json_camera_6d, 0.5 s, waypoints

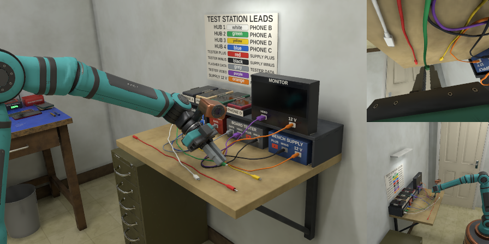R 115 119 1085, 63 73 -28, 65 -29 70, 11. Camera 535, -7 -94 -33
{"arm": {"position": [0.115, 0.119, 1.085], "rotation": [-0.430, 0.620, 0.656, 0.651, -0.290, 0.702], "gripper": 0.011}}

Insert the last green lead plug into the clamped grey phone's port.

{"arm": {"position": [0.123, 0.012, 1.111], "rotation": [-0.582, 0.744, 0.328, 0.101, -0.334, 0.937], "gripper": 0.000}}
